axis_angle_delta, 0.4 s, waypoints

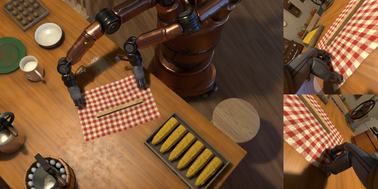R 471 -615 813, 1 1 -100, 95 31 1, 38, tips 12 14 104, 17 64 105, 4 64 105, -11 58 102. L 377 -314 813, 2 0 -100, -95 -31 -2, 62, tips 12 -2 104, 18 -76 105, 3 -77 105, -10 -77 102. Camera 1134 -296 2418, -39 0 -92, 3 100 -1

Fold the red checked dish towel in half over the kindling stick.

right position: 0.0 0.0 -0.6; rotation: 0.83 0.50 0.27 0.3; gripper: 0.3; thumb: 0.2 2.5 -0.6; index: 0.0 -1.6 -0.3; middle: 0.0 -0.9 -0.1; ring: 0.0 -0.1 0.0
left position: 0.1 0.0 -0.5; gripper: 4.0; thumb: 0.0 -0.7 0.0; index: 0.0 0.9 0.0; middle: 0.0 0.7 0.0; ring: 0.0 0.8 0.0
